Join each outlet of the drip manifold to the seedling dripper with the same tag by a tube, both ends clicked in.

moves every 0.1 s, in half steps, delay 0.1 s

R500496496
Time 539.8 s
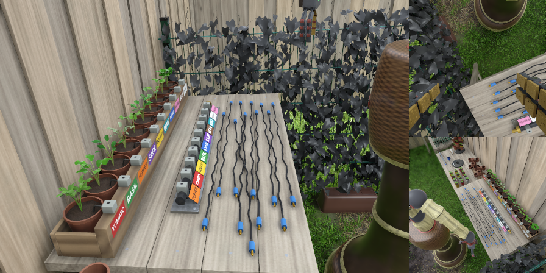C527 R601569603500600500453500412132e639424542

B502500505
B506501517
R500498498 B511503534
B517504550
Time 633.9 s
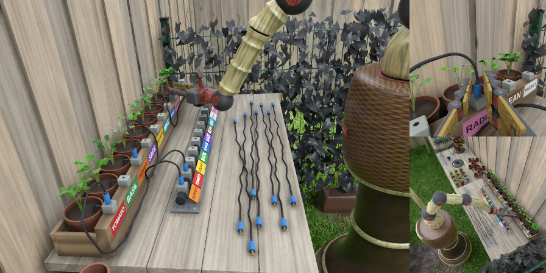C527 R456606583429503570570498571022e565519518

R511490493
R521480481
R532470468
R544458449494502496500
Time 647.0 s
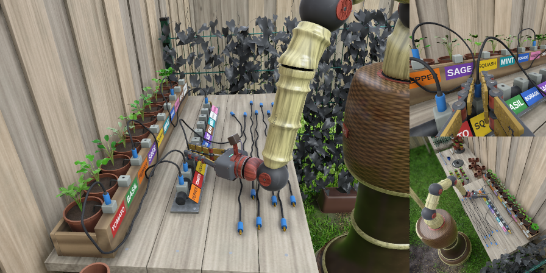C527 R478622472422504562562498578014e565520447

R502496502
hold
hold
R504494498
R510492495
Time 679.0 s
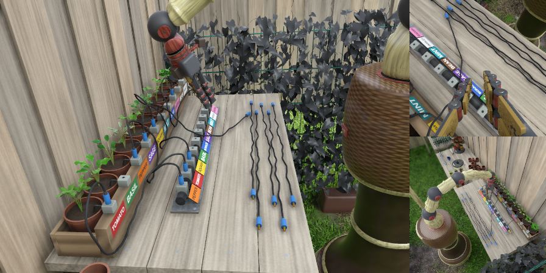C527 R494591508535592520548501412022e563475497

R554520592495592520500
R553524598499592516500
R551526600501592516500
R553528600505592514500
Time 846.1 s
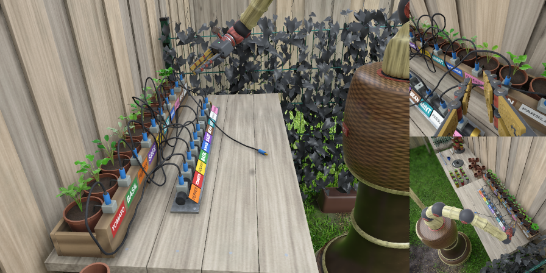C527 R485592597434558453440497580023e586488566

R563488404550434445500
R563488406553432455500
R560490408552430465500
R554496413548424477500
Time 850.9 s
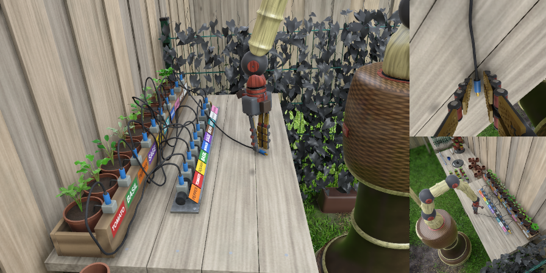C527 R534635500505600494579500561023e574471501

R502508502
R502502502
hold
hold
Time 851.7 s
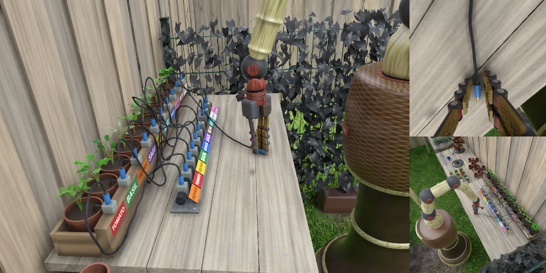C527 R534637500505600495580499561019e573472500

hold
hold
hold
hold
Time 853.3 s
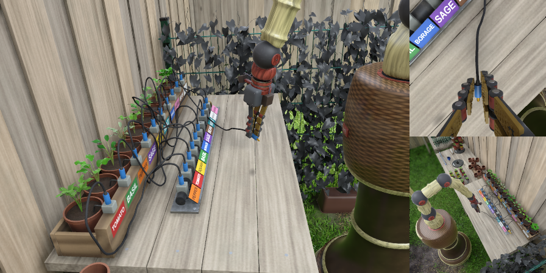C527 R527622506481595523576499565012e593465492

R472464528534492530500
R470464530536492533500
R466466536542492537500e541546485
R459466541545490543500
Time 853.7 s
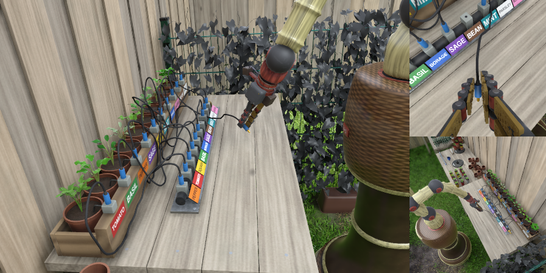C527 R521614513459580544572499569012e608474489

R451476545549490547500
R447484546549490551500e431566481
R447496543545488549500
R449502541541488547500
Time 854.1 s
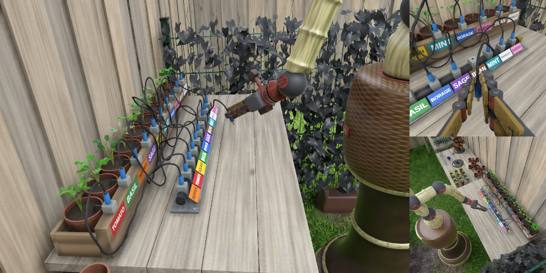C527 R509611521434544561567498574012e598486486

R455504543537490543500
R455506545530492536500
R451506547524494530500e422586525
R449506549517496519500
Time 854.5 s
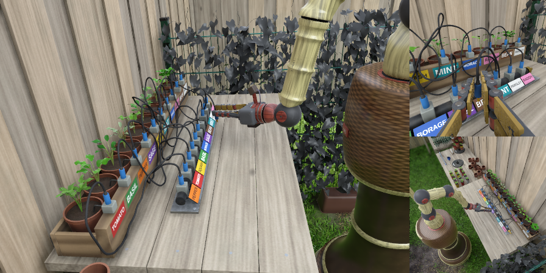C527 R498613530423511563563499578012e584506489

R447508548509498511500e434542532
R455502545e450522529
R465502538e464512524
R478502525e481510517
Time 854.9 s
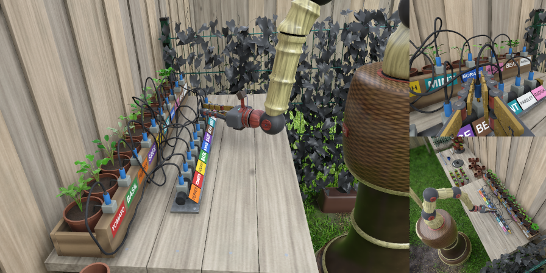C527 R488615538422505562562498578012e574512495

R487498515
hold
R500496504
hold
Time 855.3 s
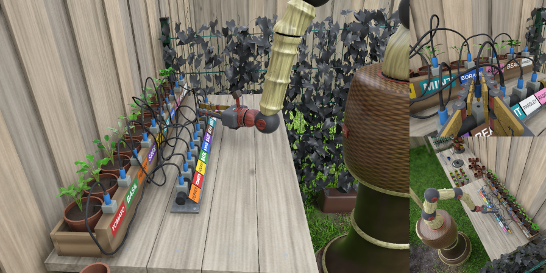C527 R486615540422505563563498578012e573512496

hold
R502504502
R502510502
R504518502
R504522502
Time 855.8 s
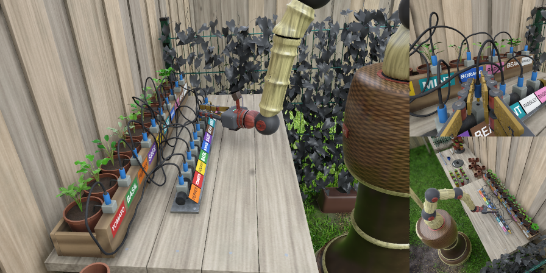C527 R486617540422505563563498578012e572514496

R504520502498500498500
R506516504
hold
R506512502
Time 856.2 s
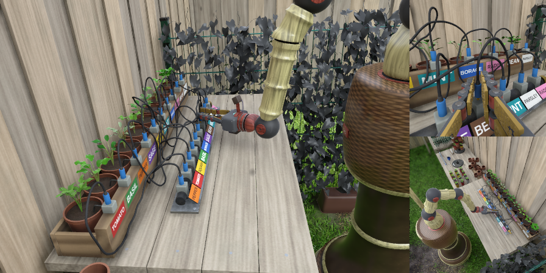C527 R486620540422505562562499578012e572517496

R506508502498500496500
hold
hold
R508518503496500496500
R510526503496500494500
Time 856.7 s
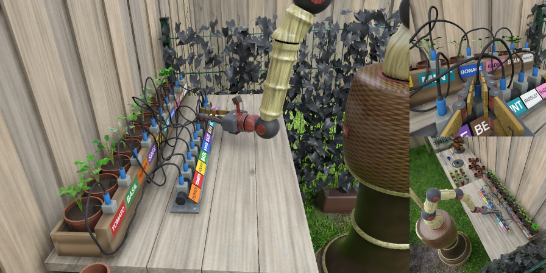C527 R486620540422505562562498578012e571517496

R512534503
R512542503497500492500
R512540505495500490500
hold
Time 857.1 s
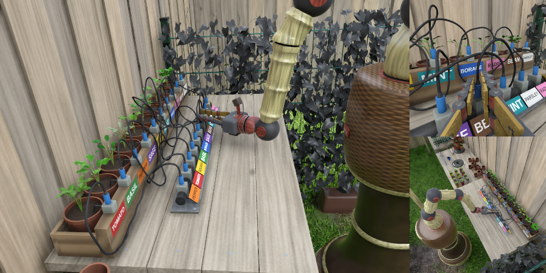C527 R486621540422504562562498578012e571520496

R514532505
R512530505
R510516503496500494500
R506502502498500498500
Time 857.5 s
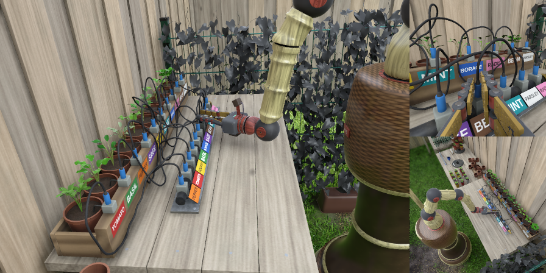C527 R486621540422504562562498578012e571519496

R504496502498500500500
R502492502500500500500
R502494502
R504496502
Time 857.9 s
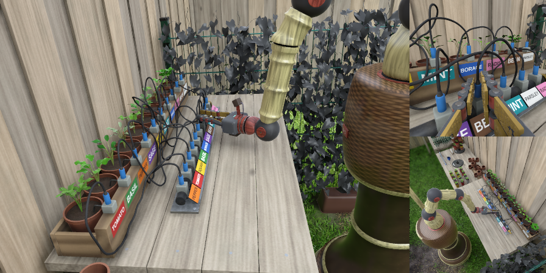C527 R486621540422504562562498578012e571519496

hold
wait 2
R504496502498502500528
hold
R504496502500500500500
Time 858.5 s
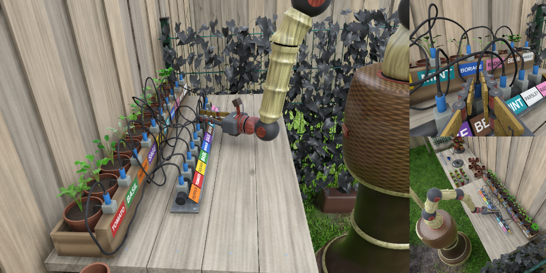C527 R486621540422505563563499578012e571518496

hold
hold
hold
hold
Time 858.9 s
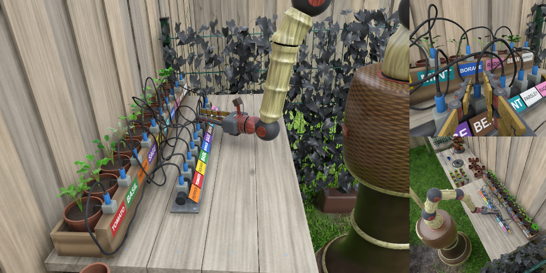C527 R486621540422504562562498578030e571518496

hold
hold
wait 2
R506494498
R513490493
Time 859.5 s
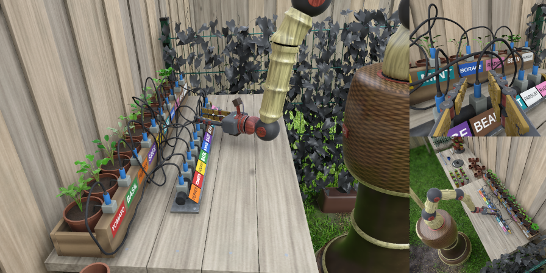C527 R486621540422505562562498578040e571518496

R525480482
R538466473
R546448465498500498500
R549432463496500496500
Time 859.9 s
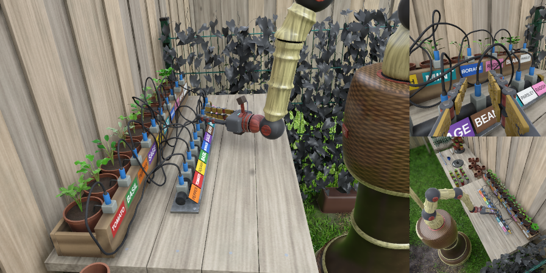C527 R492617536422505562562498578040e575510492

R546418467493500491500
R540408471489502487500
R534398476485502483500
R530394476483502481500
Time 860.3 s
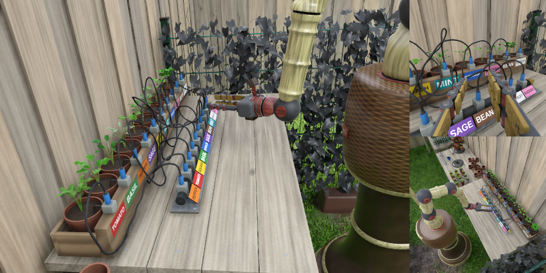C527 R501600528423515562562499578040e587486488

R527402480483502483500
R525414482485500485500
R519436489489500487500
R510456495493500491500
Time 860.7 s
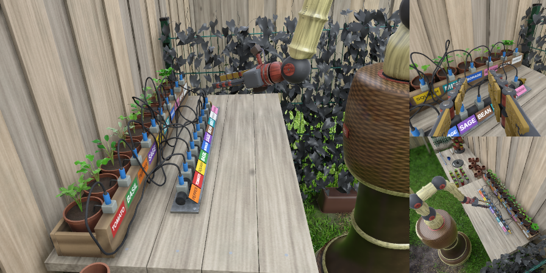C527 R507581524425531559562500578040e603463488

R504478498
hold
hold
hold
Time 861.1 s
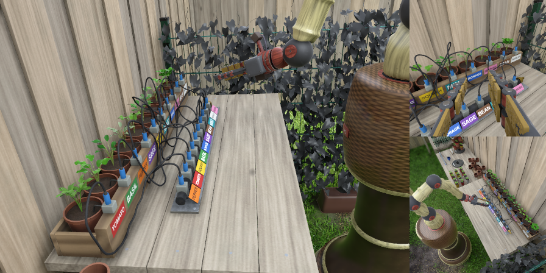C527 R507577523426534558562500578040e605460489

hold
hold
hold
hold
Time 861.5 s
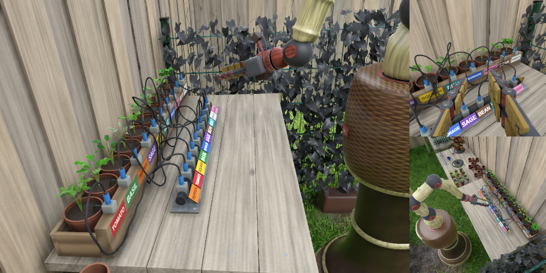C527 R508577523426534558562500578040e605460489

hold
hold
hold
hold
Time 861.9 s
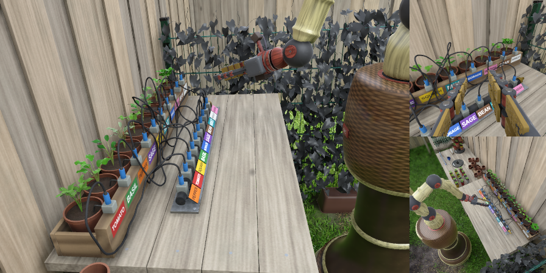C527 R507577523426534558562500578040e605460489

hold
hold
hold
hold
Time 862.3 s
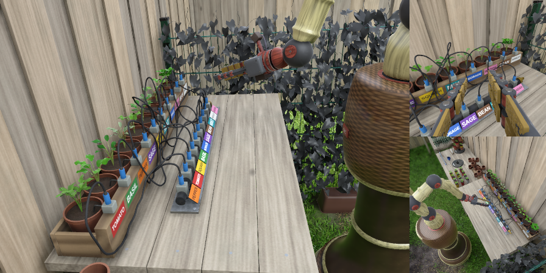C527 R507577523426534558562500578040e605460489

done
